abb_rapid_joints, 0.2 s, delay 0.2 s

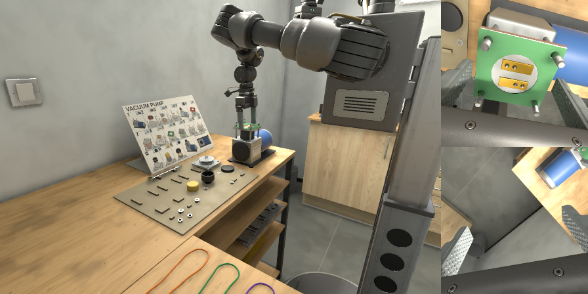R joints 170 37 -125 119 -83 60 -172, 338 -302 532, 0 0 -100, 53 85 1, 110. L joints 105 -8 -112 85 -67 21 2, 476 -46 179, -9 -1 -100, -3 -100 1, 98. Torso joints 820. Base. Camera -8 886 444, 53 -78 -34, -83 -56 0
T_ROB_R: MoveAbsJ [169.6,37.3,-125.3,119.4,-83.3,60.3,-172.4], vmax, fine, tool0;
T_ROB_R: g_MoveTo 110.0;
T_ROB_L: MoveAbsJ [104.5,-8.5,-111.7,84.9,-66.5,21.3,2.3], vmax, fine, tool0;
T_ROB_L: g_MoveTo 98.1;
Set_torso [820.3];
Set_base [0.0,0.0,0.0];

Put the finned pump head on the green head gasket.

T_ROB_R: MoveAbsJ [169.4,36.9,-125.2,119.2,-83.2,60.3,-172.3], vmax, fine, tool0;
T_ROB_L: MoveAbsJ [109.1,-2.3,-111.9,85.8,-68.5,24.4,-3.5], vmax, fine, tool0;
T_ROB_L: g_MoveTo 80.1;
